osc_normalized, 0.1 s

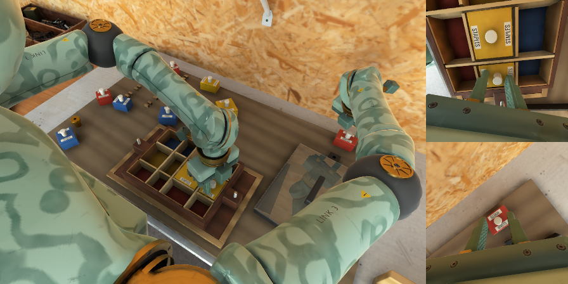R 748 -336 86, 39 -18 -90, -42 -91 0, 36. L 393 -94 68, 0 1 -100, 95 -32 0, 30. Base. Camera 114 -270 639, 53 34 -78, 54 -84 0

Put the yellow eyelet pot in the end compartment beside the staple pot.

[-0.001, 0.002, -0.043, 0.000, 0.000, 0.000, 0.35, 0.011, 0.003, 0.052, 0.000, 0.000, 0.000, 0.42, 0.000, 0.000, 0.000]
